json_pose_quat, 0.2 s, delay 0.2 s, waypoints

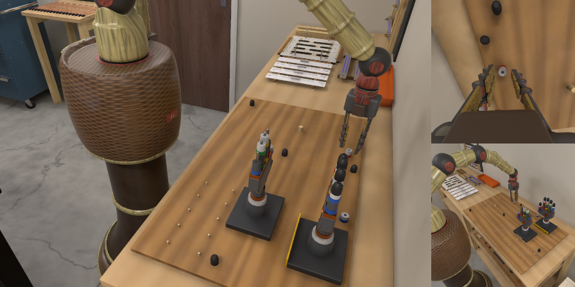R 772 181 62, 0 0 -100, -100 9 0, 34. Base. Camera 783 -794 693, -37 72 -58, 89 46 0
{"arm": {"position": [0.772, 0.181, 0.062], "rotation": [0.001, 0.675, -0.737, -0.001], "gripper": 0.034}, "base": [0.000, 0.000, 0.000]}

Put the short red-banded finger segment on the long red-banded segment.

{"arm": {"position": [0.773, 0.181, 0.043], "rotation": [0.000, 0.673, -0.740, 0.000]}, "base": [0.001, 0.000, 0.000]}
